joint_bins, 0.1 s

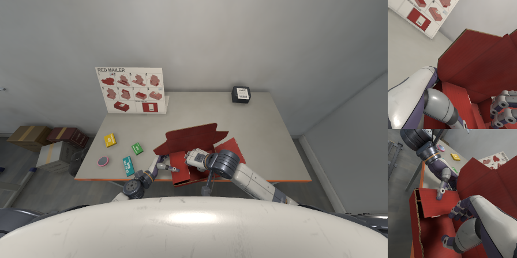R joints 3 26 -49 132 17 -75 -3, 313 -8 901, 9 -3 -100, 49 87 2, 40, tips 16 20 124, 21 73 125, 4 77 125, -13 82 122, -28 84 109. L joints -29 28 -20 110 114 -8 -16, 365 96 861, 27 -93 -26, -95 -31 11, 96, tips 15 17 120, 21 -109 123, 4 -106 125, -12 -107 121, -28 -104 102. Torso joints 796. Base. Head 0 56. Camera 121 0 1496, 56 0 -83, 0 -100 0

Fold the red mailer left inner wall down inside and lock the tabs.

130 131 127 127 137 141 119 143 128 128 128 128 128 128 128 128 128 128 128 128 128 128 128 128 128 128 128 128 128 128 255 128 128 128 128 128 128 128 128 128 128 128 128 128 128 128 128 128 128 128 128 128
